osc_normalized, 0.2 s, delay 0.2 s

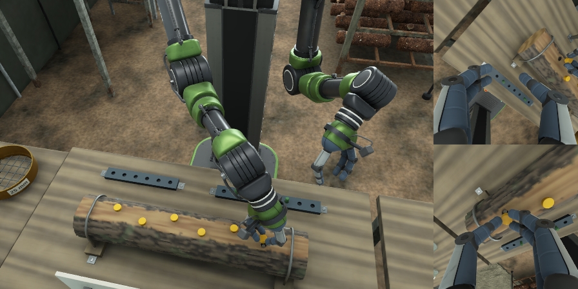R 647 187 174, 5 4 -100, -49 -87 -6, 10, tips 0 -15 145, 12 12 147, -12 13 147. L 479 329 233, 34 4 -94, 61 -77 19, 46, tips 0 32 145, 12 -31 147, -12 -31 147. Base. Camera 993 159 945, -61 -15 -78, -21 98 -2

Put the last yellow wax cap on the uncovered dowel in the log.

[0.003, -0.003, -0.005, 0.000, 0.000, 0.000, 1.00, 0.000, 0.000, 0.000, 0.000, 0.000, 0.000, 0.000, 0.000, 0.000, 0.000, 0.000, 0.000, 0.000, 0.000, 0.000, 0.27, 0.000, 0.000, 0.000, 0.000, 0.000, 0.000, 0.000, 0.000, 0.000, 0.000, 0.000, 0.000]
